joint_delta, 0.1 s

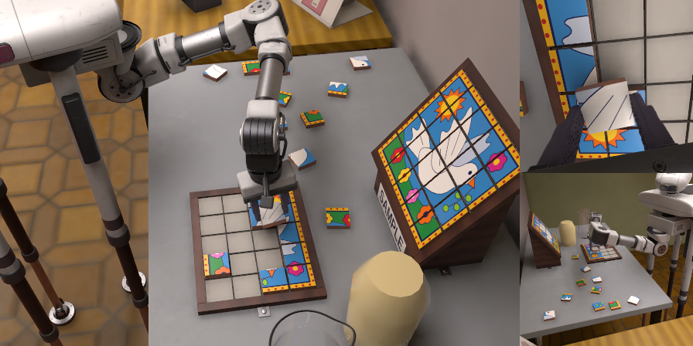R joints 12 107 88 111 79 88 -23, 422 -433 63, 10 -3 -100, -98 18 -10, 50. Torso joints 617. Base. Camera 89 -1083 960, 29 62 -73, 90 -43 -1

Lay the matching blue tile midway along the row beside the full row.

R549494510472507501543496 B500500500
